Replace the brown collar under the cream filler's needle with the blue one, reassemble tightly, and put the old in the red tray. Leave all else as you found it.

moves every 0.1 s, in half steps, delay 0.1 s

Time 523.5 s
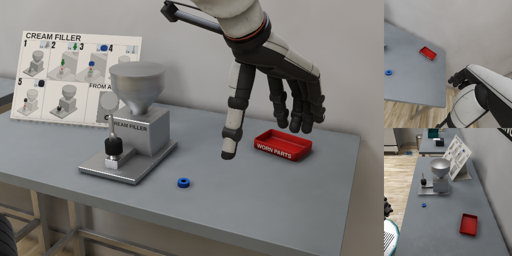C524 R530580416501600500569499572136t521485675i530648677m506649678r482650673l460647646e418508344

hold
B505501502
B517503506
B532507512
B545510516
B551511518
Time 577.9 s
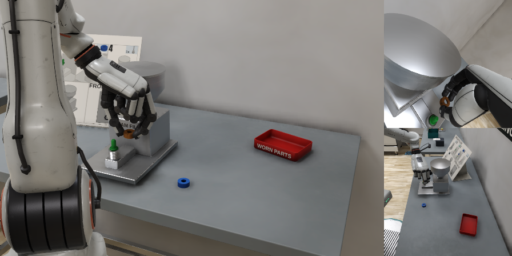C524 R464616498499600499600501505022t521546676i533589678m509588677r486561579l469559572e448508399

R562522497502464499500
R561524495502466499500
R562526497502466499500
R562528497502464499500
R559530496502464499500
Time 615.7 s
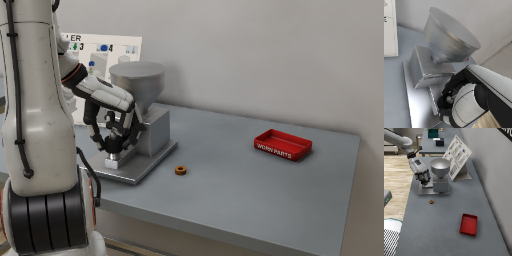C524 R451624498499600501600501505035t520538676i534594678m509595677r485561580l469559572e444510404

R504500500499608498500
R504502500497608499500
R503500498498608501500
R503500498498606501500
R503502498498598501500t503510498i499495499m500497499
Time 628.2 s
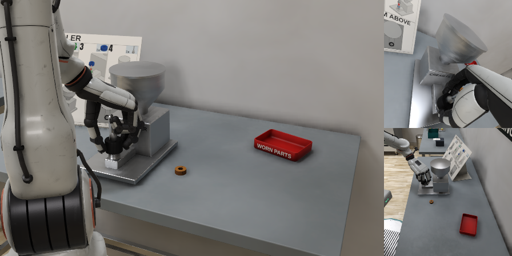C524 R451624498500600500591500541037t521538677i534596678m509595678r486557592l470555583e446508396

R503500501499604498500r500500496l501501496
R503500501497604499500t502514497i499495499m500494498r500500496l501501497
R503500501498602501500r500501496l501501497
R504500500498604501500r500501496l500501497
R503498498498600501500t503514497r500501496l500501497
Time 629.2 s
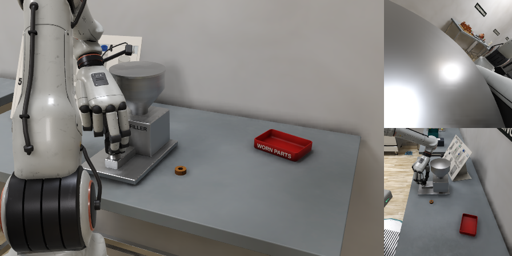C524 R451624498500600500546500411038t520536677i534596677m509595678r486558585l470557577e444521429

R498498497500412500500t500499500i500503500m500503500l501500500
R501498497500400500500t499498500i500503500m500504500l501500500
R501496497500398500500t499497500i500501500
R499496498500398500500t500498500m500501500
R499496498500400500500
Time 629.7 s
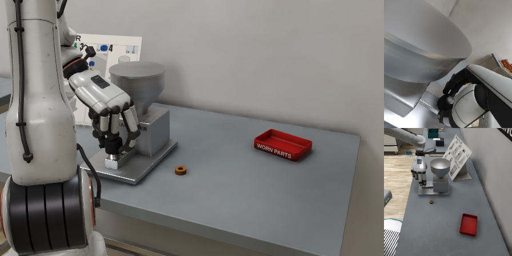C524 R451625498500600499598500478045t520533677i534599678m509600678r486558586l470557577e443512410

R501498497503400501500t501504500i500498500m500498500r499499508l500498507
R501498497503402501500t501507500i500495500m500495500
R500498496501406502500l500499506
R500496496503436501500t500501499i500501500m500499500
R502496496503470501500t500505498i500500499m500500499l501500500
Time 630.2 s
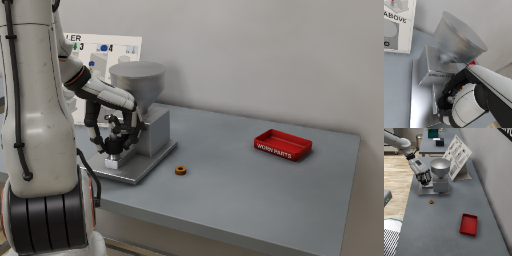C524 R451624498500600499578501563038t522537677i534595678m509596678r485557593l469555584e449507387

R502498499503490501500t500510498i499496499m500497499r500501496l501501497
Rt500514497i499493499m500494498r500500496l501501496
Rr500500496
Rt500512498r500500496l501501496
R502498499500504500500t500513497r500501496
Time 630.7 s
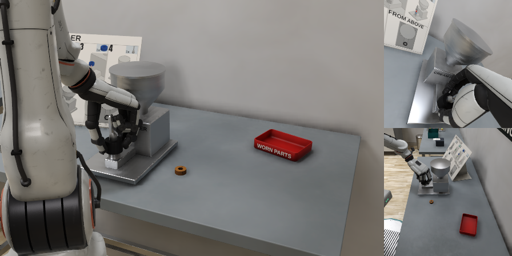C524 R451624498500600500573500569036t522538676i533595678m509596677r486557589l470556581e450507385

R502498499500532500500r500501496l501501497
R503498501500568500500t500509498i500496499m500496499r500501496l500501497
R503498501500588500500r500501496l500501497
R502498499499600498500t501512498i499496499r500501496l500501497
R503498498499602498500t502513497m500495498r500501497l500501497
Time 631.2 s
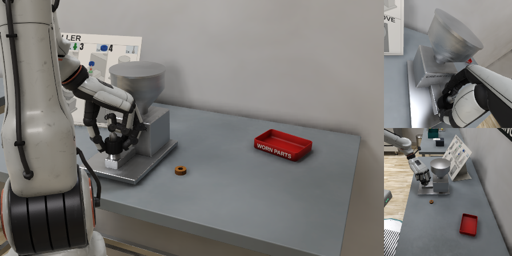C524 R451624498500600501597500523037t520537677i534594678m509596678r486558583l469558575e445509402

R502498499497602499500t502514497i499495499m500495498r500502498
R503498498498602501500r499502498
R503500498498600501500
R503498498498600501500r499501499
R503498498498596501500t502511498i499496499m500496499
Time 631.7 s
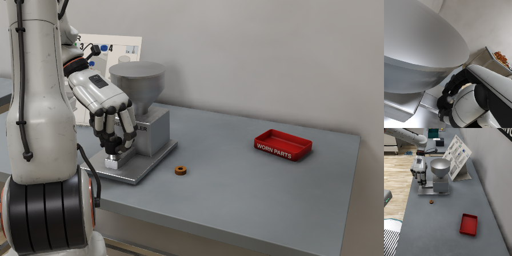C524 R451624498501600501575500434036t520538677i534594678m509595677r485560580l469559573e442519425

R502498496498566501500t501504499i500499499m500498499
R501498497499528503500t500499500i500501500m500501500r500499500
R501498497499478503500
R502498496500434500500t501498500i500502500m500502500
R500498496500410500500t500498500i500503500m500503500r500501500
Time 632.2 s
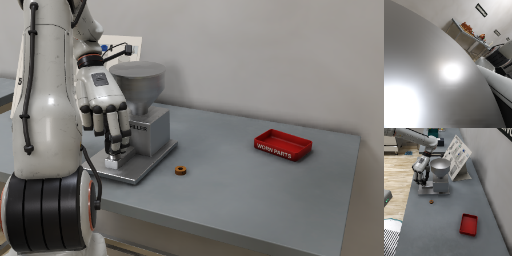C524 R451624498500600500557500418039t520535677i534595678m509597677r485560580l469559573e443520427

R500498496500402500500t500497500i500504500m500503500
R501496497500398500500m500501500
R499496498500398500500
R499498498500400500500r500499502l501498503
R501498497503398501500t501504499i500499500m500499500r500497514l501496512
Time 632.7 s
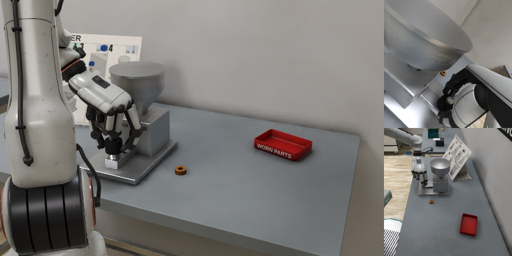C524 R451624498500600499600500496046t520532677i534600678m509599677r486560580l469559573e444510405

R500498496503398501500t501507499i500496500m500496500
R498498494501406502500t501506500
R500498496503438501500t500499500i500496500m500496500
R502496496503472501500t500501500i499500500m499500500
R502496499503522501500t500506498i499498499m500498499r500500498l501501498
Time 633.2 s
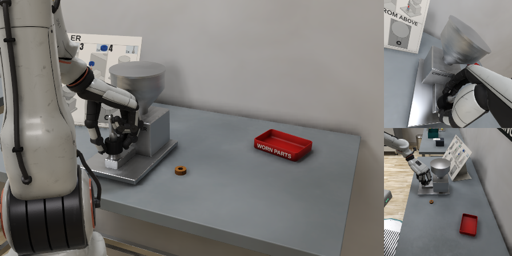C524 R451624498500600499575500567039t522535677i534596678m509596678r486557594l469555585e450507386

R502498499502566499500t501512498i499495499m500496499r500500496l501501496
R500500500500590500500t501513498i500494499m500495499r500500496
R501500502500598500500t502513498m500495499r500500496l501501496
R503500501499602498500t503513497i499493499m500494498r500500496l501501497
R503500501497602499500t503514497i499494499r500501496l501501497
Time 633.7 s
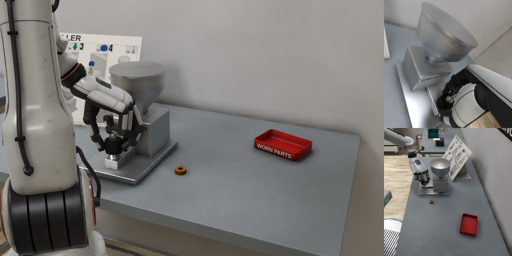C524 R451624498500600501600500494036t520537676i534595678m509594677r486557588l470557579e443511407

R503500501498602501500r500501496l500501497
R503500501500602500500t503514497r500501496l500501497
R503500501497600499500
R504500500498594501500t503511498i499495499m500496499r500501497l500500498
R503500498498566501500t501504499i500498499m500498499r499500500l501500500
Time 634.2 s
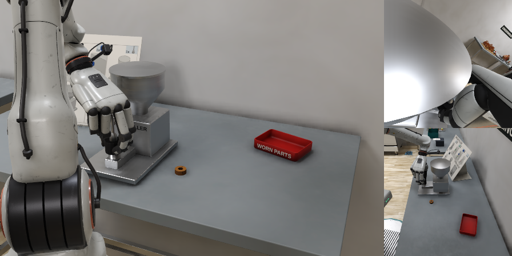C524 R451624498500600500562500421036t520537676i533595678m509594677r486558583l470558575e443520429

R503498498498528501500t500499500i500501500m500501500r500500502l500500501
R503498498501478502500t500499500l500500502
R503500498501436502500t501499500i500502500m500502500r500500501
R501498497500412500500t501498500i500503500m500502500
R499498498500402500500t500497500i500504500m500504500
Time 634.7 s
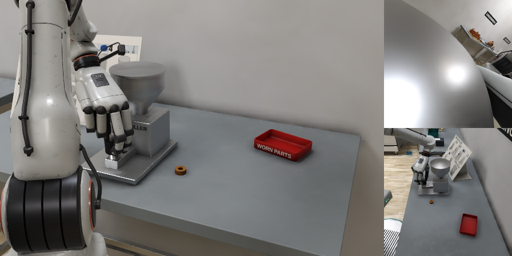C524 R452625498499600500576500435041t520534677i534597678m509597678r486558584l469558576e442518424

R498496497500398500500t500497500
R500496496502396499500t500499500r500500501l501499501
R501496497502398499500i500501500r500498504l501498504
R501498497500398500500t501504500i500498500m500498500r500499509l501498508
R499498498500400500500t501506500i500495500m500496500
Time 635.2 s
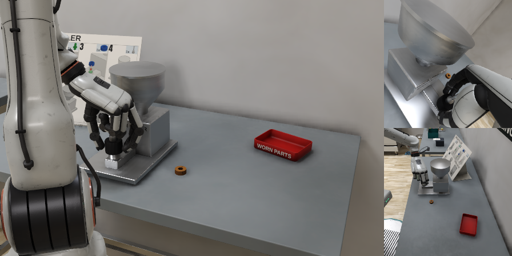C524 R452624498500600499597500526045t520533677i534600678m509599678r486557589l470556581e446508399

R500498496503408501500m500496500
R500498496503438501500t501500500i500495500m500496500
R501496497503474501500t501503499i500499500m499500500
R502498499503522501500t501508498i499497499m500498499r500500497l500500497
R502498499503566501500t501512497i499496498m500497498r500500496l501500496
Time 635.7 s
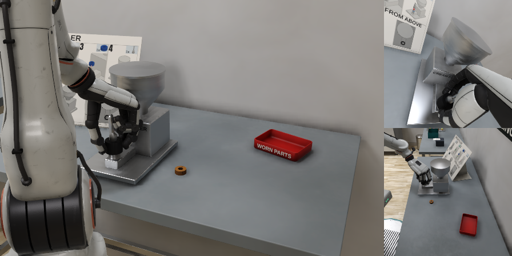C524 R451624498500600499576500565038t522536676i534596678m509596678r486557593l470556584e449507388

R500498500500590500500t501509498i499496499r500500496
R503498501500600500500t501509498i499495499r500500496l501501496
R503498501499600498500t501510498m500497499r500500496
R502498499499604498500t502512498r500501496l501501497
R502498499498602501500t502513497i500494498m500496499r500501496l500501497
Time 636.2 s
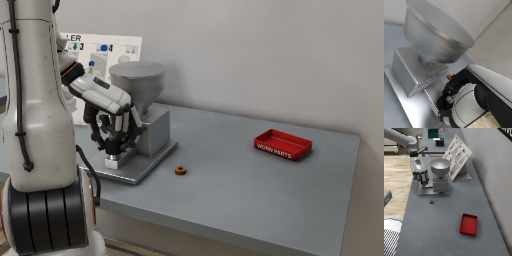C524 R451624498500600501599500485036t521538676i533595678m509595677r486557587l470557578e442512412

R503498498498602501500r500501496l500501497
R503498498498602501500m500495499r499501496l500501497
R503498498498594501500t502511498i499495499m500497499
R503498498498566501500t501504500i499498500m500499500r500500501l500500501
R503498498498530501500t501500500i500501500m500501500
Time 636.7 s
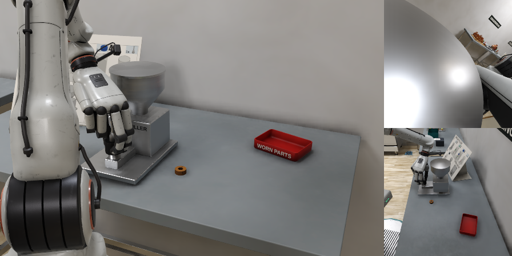C524 R451624498500600500550500413036t520537676i534594677m509594677r486558581l469558574e444521430

R502498496500478500500t501499500i500502500m500502500
R501498497500436500500t501499500i500503500m500502500r500500501
R499496498501412502500t500499500i500503500m500503500
R501498497500400500500t499499500
R501496497500396500500t499499499
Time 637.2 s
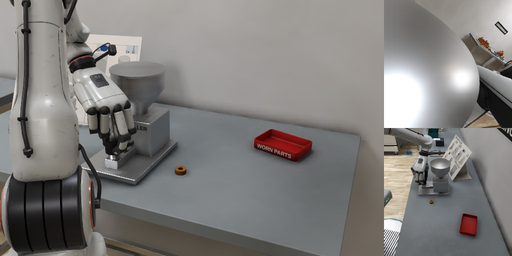C524 R452625498499600500582500443042t521534677i534598677m509597677r486558584l469558576e442515419

R499496498500400500500
R501496497500400500500
R500498496503400501500t501501501i500500501m500499501r500499510l501497509
R500498496503400501500t501503501i500497501m500497501
R500498496503406501500t501504500i500496500m500496500
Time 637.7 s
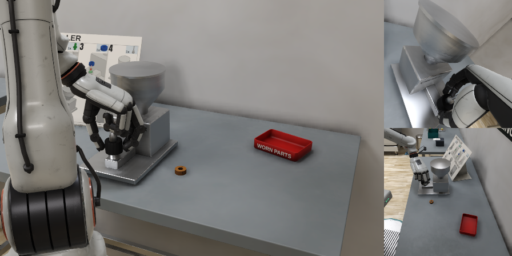C524 R451625498500600499594501534043t521534676i534599678m509598678r486557590l470556581e447508394

R501496497503436501500t500505500i500495500m500496500
R501496497503470501500t500504499i499498499m500499499
Rt500509499i499496499m500497499r499501497l500501497
Rt501513497i499494498m500494498r500500496l501500496
R502498499500500500500t501511498r500500496l501501496
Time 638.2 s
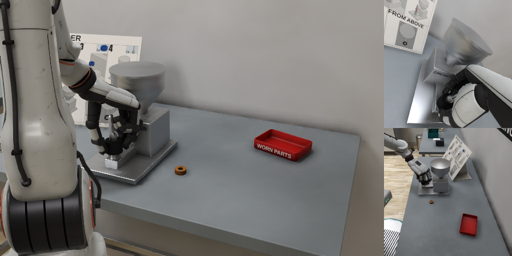C524 R451624498500600500573500569037t521537677i534595678m509596678r486558592l470556583e450507385

Rt501511497r500500496l501501496
Rt500512497i499493499m500494498r500500496l501501496
R500498500501504502500t500511497i499494499r500501496
R502498499500532500500t500510498i499495499m500495498r500501496l500501497
R502496499500568500500t501511497i499494498r499501496l500501497
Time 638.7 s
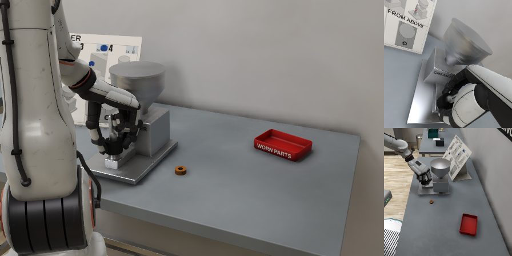C524 R451624498500600500576500565036t521538676i534595678m509595678r486558586l471557577e449507388

R502498499502590499500t501512497m500495498r499501496l500501497
R502498499499598498500l500501497
R502496499497600499500t502513497i499495499r500502498l500501498
R502498499497600499500r500502498
R502498499500604500500
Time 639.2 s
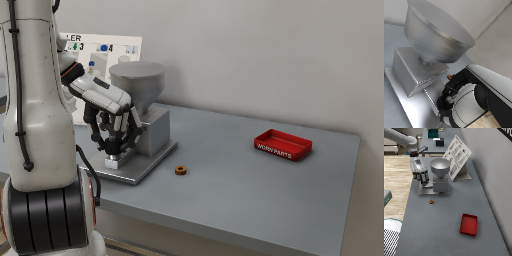C524 R451624498500600501599500485036t520537676i534594678m509594677r486559581l469559573e442512412

R503498498500604500500
R503498498498600501500
R503498498498594501500t503510498i499496499m500496499r500501499
R503498498498566501500t501504500i500499500m500499500
R503496498498528501500t500499500i500501500m500501500r500499500
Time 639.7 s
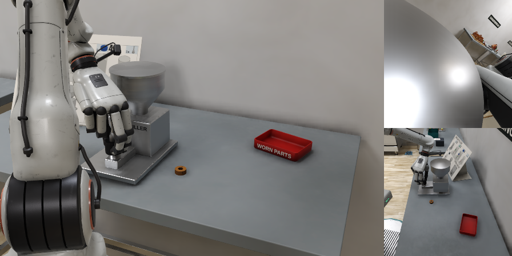C524 R451625498501600500549500413036t520537676i534594678m509594677r486560580l469559573e444521430

R502496496499478503500t500499500i500502500m500501500r500499500
R501498497501436502500t500498500i500502500m500502500
R498498497500412500500t500498500i500503500m500502500
R501498497500400500500t500498500i500503500m500503500
R501498497500398500500i500503500r500499502l500499502
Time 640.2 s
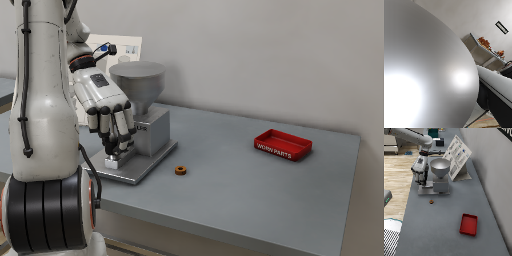C524 R451625498500600500582500442042t520534677i534597678m509597678r486560580l469559573e442516419

R501496497500398500500t501499500m500502500l501496504
R499496498502398499500r500498508l501498507
R500498496502400499500t501503500i500498500m500498500r500498512l501498510
R500498496500402500500t501505500i500495500m500496500
R500498496501406502500t501505500m500496500
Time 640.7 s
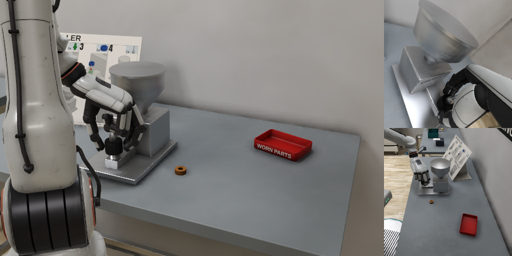C524 R451625498500600499594500534043t521534677i534598678m509598678r486557591l470555582e447508394

R500498496503436501500t501500500i500499500m500499500
R502498496503474501500t500504499r499501500
R502498499503522501500t500509498i499497499m500497499r499501496l501501497
R502498499503566501500t500511498i499495499m500496499r500500496l501501496
R501498502502590499500t501509498i499496499r500500496
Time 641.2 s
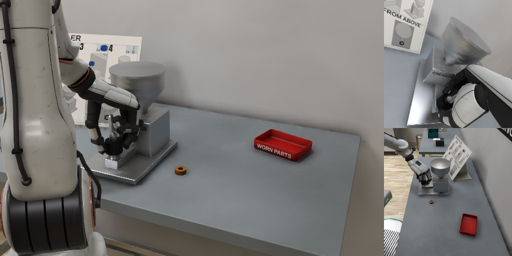C524 R451624498500600500587500549037t520537676i534596678m509596677r486557590l470556582e448507391

R501498502499600498500t502510498r500500496l501501496
R503498501497602499500t503512497i500496499m500496498r500500496
R503498501498604501500t503513497r500501496l500501497
R503498501500602500500t503514497i499494499m500495498r500501496l500501497
R504498500500602500500r500501496l500501497
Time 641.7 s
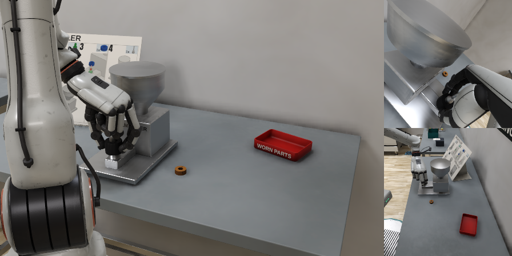C524 R451624498500600501594500466037t520537676i534595678m509595677r486558585l470557577e442514417

R503498498498602501500t504514497i499495499r500501496l500501497
R503498498498596501500t503511498i500496499
R503498498498566501500t501505500i500499500m500499500r500500501l500500501
R503498498498530501500t499500500i500501500m500501500
R503498498501478502500t500499500i500502500m500502500
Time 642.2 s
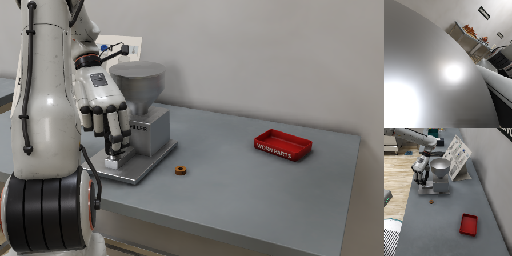C524 R451624498500600500544500410038t519536677i534595678m509595677r486558583l469558575e444522431

R503498498501434502500t501499500i500502500m500502500r500500501
R500496496500410500500t501498500i500503500m500503500
R498498497500404500500t500498499m500502500
R499498498500398500500
R501496497500396500500i500501500l500499501
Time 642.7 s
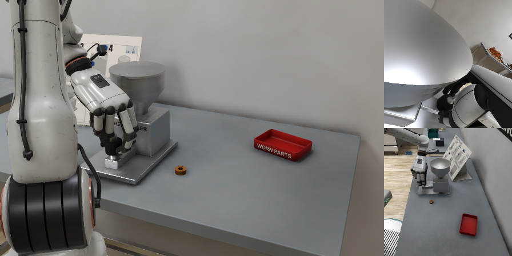C524 R451625498499600500591501459044t520533676i534598678m509599677r486558584l469558576e442513415

R501496497502398499500t501500500i500501500m500501500r500499503l501498504
R499498498502400499500t501501501i500498500m500499501r499499510l501497509
R498498497500400500500t501504501i500496500m500496501
R500498496501406502500i500496500
R501498494503434501500t500505500i500496500m500496500r500500502
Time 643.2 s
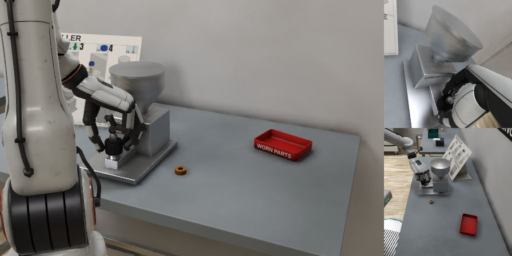C524 R451625498500600498586501551040t521535677i534596678m509596678r486557593l470555584e448507390

R501496497503470501500t500503499i500499500m500499499
R500498500503490501500t501507498i499496499m500497498r500500498l501501497
Rt501512497i499494498m499494497r500500496l501501496
Rt501508499i499496499m500496499r500500496
Ri499496499m500496499r500500496l501501496
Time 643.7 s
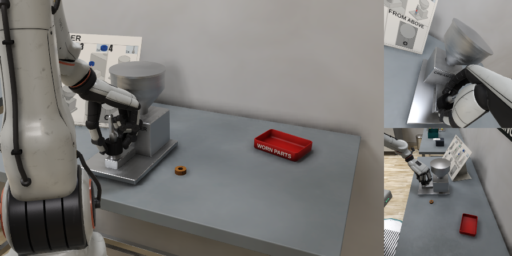C524 R451625498500600500573500569036t521537676i534595678m509594677r486557591l470556582e450507385

R501496497500502500500t501510498i499495499m500495499r500500496
R501496497500518500500t502520495i499490498m499490497r500501496l501501497
R502498499500538500500t503529491i498485496m499486495r500501496l500501497
R502498499500546500500t503531490i498483495m499485494r500501496l500501497
R502496499500548500500t503535488i498482494m500483493r500501496l500501497
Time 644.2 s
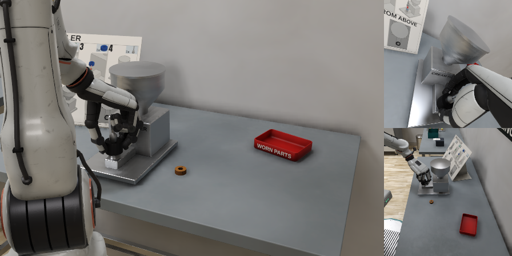C524 R451624498500600500584500554034t521538676i534594678m508593677r486558585l470558577e448507391

R502496499500548500500t504539486i497480494m500482493r500501497l500501497
R502496499500548500500t504541485i497479493m500481492r499501497
R502496499499548498500r499502498l500501498
R502496499499546498500
R502496499500546500500
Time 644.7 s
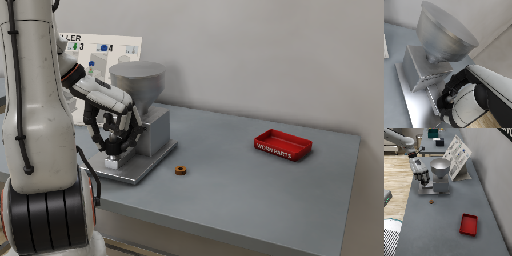C524 R451625498500600500599500512033t520539676i534593678m509594677r486559580l469559573e444510404

R503496498500548500500t506541485r500502499
R503496498498548501500t507539486i496481494
R503496498498548501500
R502496496500548500500t509541485i496480494m498480492
R502496496499548498500
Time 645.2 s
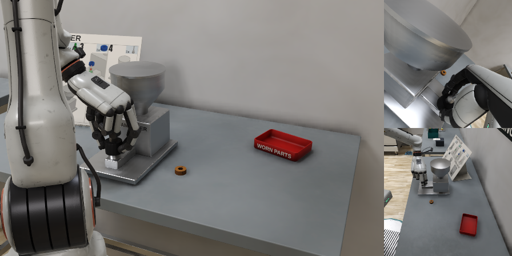C524 R451625498499600500595501468033t517539676i534593678m510594677r486561579l469559572e442514416

R501496494499548498500
R501496494500548500500t512542484i497481493
R501496494498538501500
R501498497500492500500t516541484
hold
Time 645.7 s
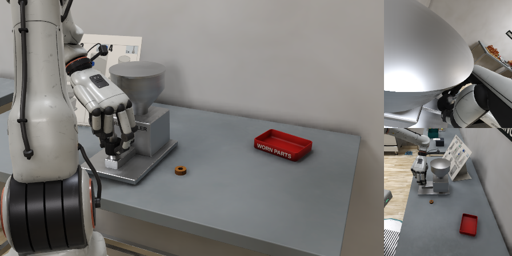C524 R451625498500600500578500438032t513539676i535592677m508594678r486561579l469559572e442517422

Rt517541484i496480493
hold
hold
R502498499500500500500
hold
hold
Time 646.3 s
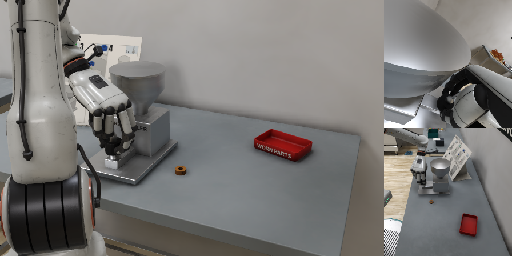C524 R451625498501600500584500445033t517539676i535593677m508594678r486561579l469559572e441516421

Rt516541485i495479493
Rt514536488i496482494m500483493
Rt506515496i499492498m500493497
Rt500499500i501500500m500501500
Ri501501500
Rt500499500i500502500m500502500
Rt501499500i500502500m500502500
Rt501496500i500504500m500504500r500500501l500500501
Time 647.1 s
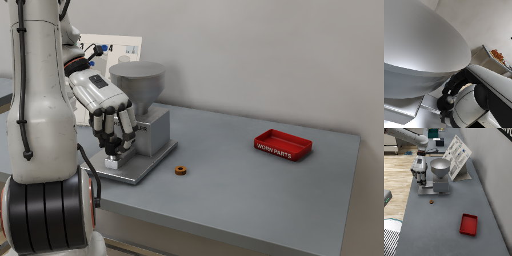C524 R451625498501600500584500445039t516536676i535596678m508597678r486561579l469559572e441516421

R501500497t504495500i499505500m500505500r500499502l500499502
Rt504496500i499503500m501503500r500497508l501497507
Rt503499500r500498505l501498505
R501496497r500498509l501498507
R502480499t501501501m500499500r500499507l501499506
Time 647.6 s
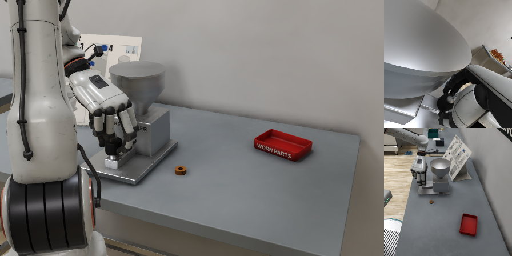C524 R451625498501600500583500445047t520532676i534600678m509601678r486558587l469557579e441516421

R504460500r500499506l501499505
R504434500500494500500
R503412498500486500500r500500501l500500501
R501402497500476500500r500500501
R501408497500468500500
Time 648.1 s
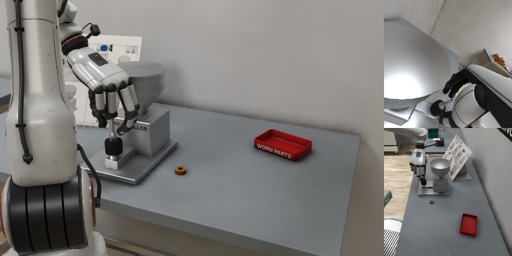C524 R452603498500600501590500457046t521532677i534600678m509600678r486557594l469555584e443512412

R511424498500464500500
R521444496500464500500
R534466498500464500500
R544482498500462500500
R550496497500462500500
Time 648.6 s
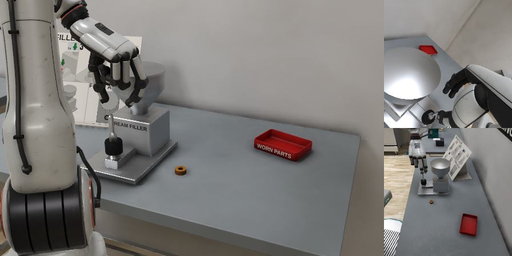C524 R459593498499600500599501487046t521532677i534600678m509600678r486557594l469556584e447508398

R553504497500464500500
R557510497502464499500
R557514497502464499500t501503500m500498500
R559518496502464499500t501506500i499496501m500495500
R562522497502464499500
